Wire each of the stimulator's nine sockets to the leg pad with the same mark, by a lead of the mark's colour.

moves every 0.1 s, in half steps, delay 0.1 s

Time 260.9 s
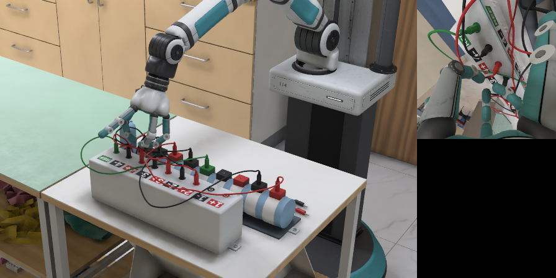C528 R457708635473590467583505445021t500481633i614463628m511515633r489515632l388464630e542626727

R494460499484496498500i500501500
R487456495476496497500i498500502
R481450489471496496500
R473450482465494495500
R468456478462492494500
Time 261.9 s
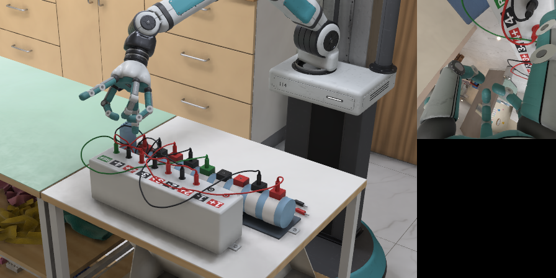C528 R448688627481570431586478454021t500482633i613463629m511515633r489515632l387464629e537625734

R505492518498518482500t500505497i496502504m497496497r503496497l502501502
R506496534497536463500t500501500i500501500m500499500r500499500l500500499
R507500546496554447500i501500499r500500501
R508504555496566440500t500498502l498499498
R509506559496572437500l496499496
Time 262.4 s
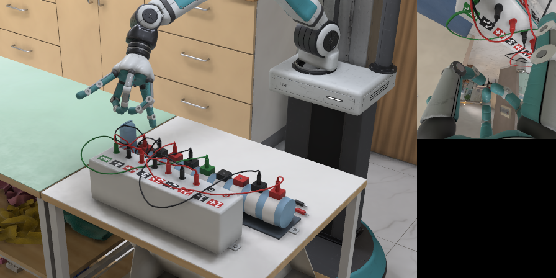C528 R449688636482574435548450428017t500484632i612464629m510513632r490513632l390465632e540620738

R509506559496574437500l496499496
R510506558497576439500
R509506559496578440500l497499497
R509506559497580442500l498499498
R509506559498580443500
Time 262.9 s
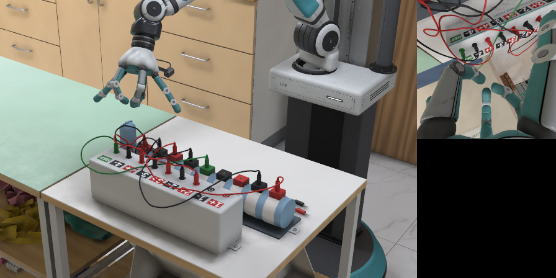C528 R452690653483582445459444428017t500483633i613464629m510513632r490514632l389464631e543615744

R509508559498582446500l498499498
R509506559498584451500
R510508558498584451500
R510510558498586453500l499500499
R509516559499588455500
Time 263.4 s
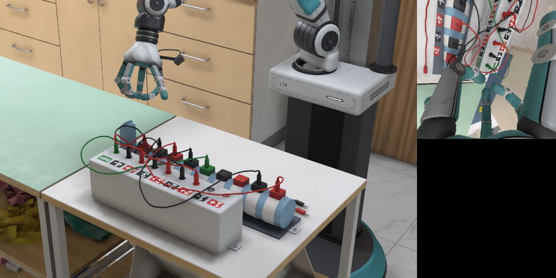C528 R454693669485589456403478489017t500483633i613464629m510513632r490514632l387463629e547611749

R508516558498588458500
R508518558499590460500
R509518559500590461500l498499498
R509518559500592464500
R510520558500592468500
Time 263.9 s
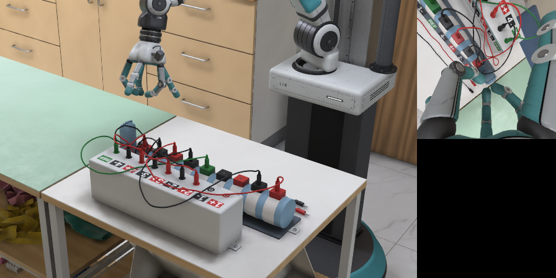C528 R456699685487594468428513568017t500483633i613464629m510513632r490514632l388464630e549608753

R510518558502592470500l500500499
R509518559503594472500
R508522558502594474500
R509534552500586478500
R509552545500576483500l499500500
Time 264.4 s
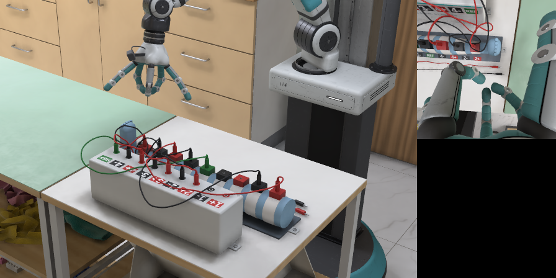C528 R459706701488597479509522597017t500483633i613464629m510513632r490514632l388464629e550607756

R505582535501558487500l500500501
R502606525502542492500l500500501
R503618519503530493500
R503614515502522496500
R502586511500514500500
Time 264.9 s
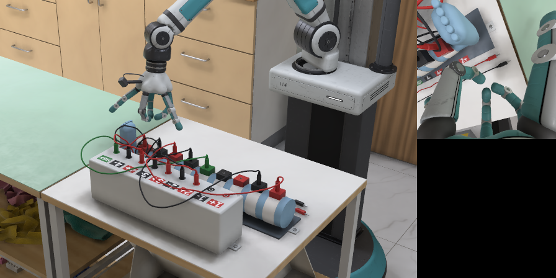C528 R459734707490598486547517586017t500483633i613464629m510513632r490514632l388464630e541613752

R503554508500508500500l499500499
R502526503
R501512502
Rl498499498
R501500502
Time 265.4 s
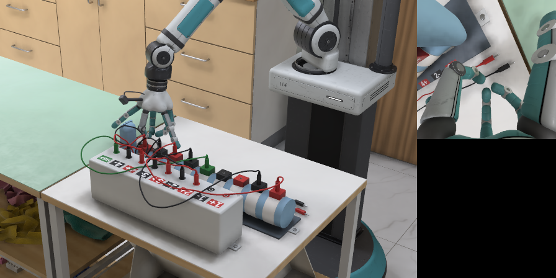C528 R460743708490598486550517585017t500483633i613464629m510513632r490514632l389464631e537616751

hold
Rl499500499
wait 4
R502498499
hold
hold
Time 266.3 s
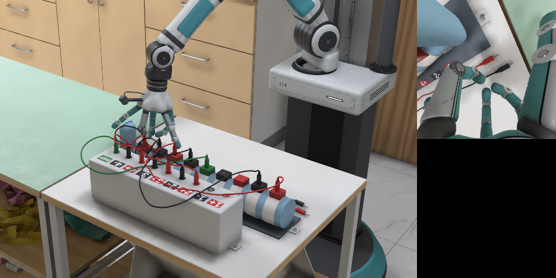C528 R460743708490598486550517585017t500483633i613464629m510513632r490514632l387464629e537616751

hold
R499510506499504498500
R499522510499508498500
R498528508499508498500
R499526506
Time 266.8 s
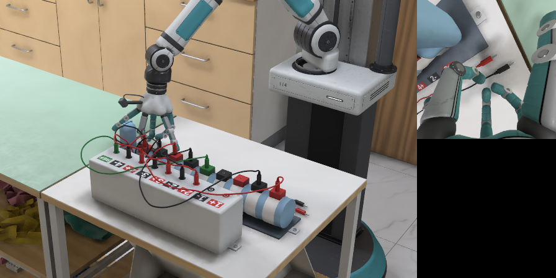C528 R459747709490599486554517582017t500483633i613464629m510513632r490514632l387464629e535618751

R499526503
R501526502
R503520501
R501512502
R501508502
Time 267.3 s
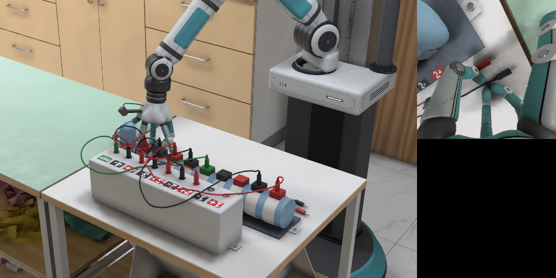C528 R459753709490598486555517582017t500483633i613464629m510513632r490514632l387464629e532621749

hold
hold
Rt500504500m498498501r502498501
Rt500505500m497496501r503497501
Rt500505500m497496500r503496500
Rt500505500m497496500r503496500
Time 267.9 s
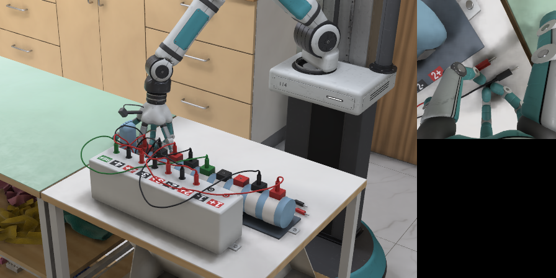C528 R459754709490599486554517582011t500487633i613464629m508511633r492511633l387464629e532621749

Rt500505500m497496500r503496500
Rt500505500m497496500r503496500
Rt500505500m496496501r503496500
Rt500505499m495495501r504495501
Rt500506499m495495500r505495501
